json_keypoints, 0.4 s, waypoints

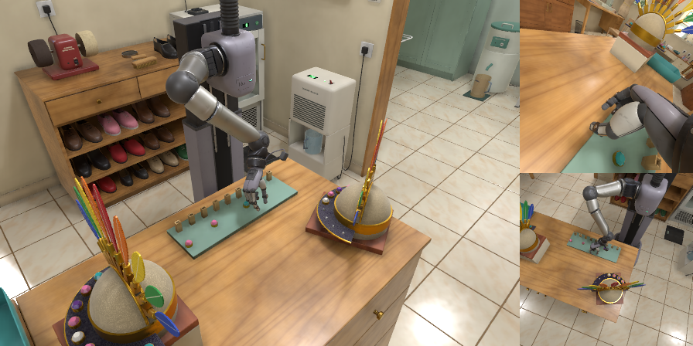R 476 -252 74, 34 8 -94, 23 -97 0, 17, tips 13 18 105, 13 60 105, 6 37 62, -9 34 56. Base. Camera 1130 -860 839, -60 55 -58, 68 73 -1
{"arm": {"points": [435.7, -262.1, 186.2, 472.0, -234.3, 73.7, 480.6, -270.5, 73.7], "thumb": [12.8, 18.4, 104.8], "index": [12.8, 59.7, 105.3], "middle": [5.5, 36.9, 61.8], "ring": [-8.6, 34.0, 55.6]}, "base": [0.0, 0.0, 0.000]}

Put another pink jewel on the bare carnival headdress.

{"arm": {"points": [356.6, -379.7, 161.7, 399.7, -366.8, 48.9, 394.4, -403.5, 48.8], "thumb": [12.9, 18.0, 104.8], "index": [12.8, 59.5, 105.3], "middle": [5.5, 36.8, 61.8], "ring": [-8.6, 34.1, 55.4]}}
